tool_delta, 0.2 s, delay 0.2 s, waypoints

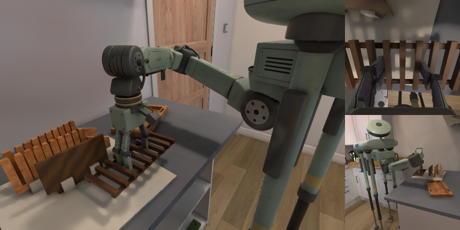R -109 306 406, -1 100 -1, 53 1 85, 68. Base. Camera 379, -1 42 91, 100 2 0

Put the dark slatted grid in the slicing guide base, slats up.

R534592493499500482486 B500500500
